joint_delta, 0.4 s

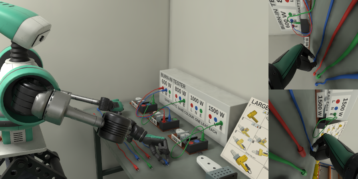R joints 69 22 -102 79 13 -92 59, 550 -191 812, 4 -76 -65, 100 1 5, 0, tips 14 39 124, 15 60 127, 7 44 64, -10 42 56, -22 41 51. L joints 31 45 -51 90 -13 -76 36, 533 395 812, 2 76 -65, -100 -4 -7, 0, tips 13 -37 124, 16 -59 126, 7 -45 63, -10 -43 56, -22 -42 51. Torso joints 294. Base. Camera -24 -1177 1559, 38 86 -34, 91 -41 -2

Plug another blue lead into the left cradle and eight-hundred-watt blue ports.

R535515516557529459474500t501509497i503483495m500501500r500502499l500501500 L512519519566532449460500t503490497i502515495m500500500r500500500l500500500 B500500500
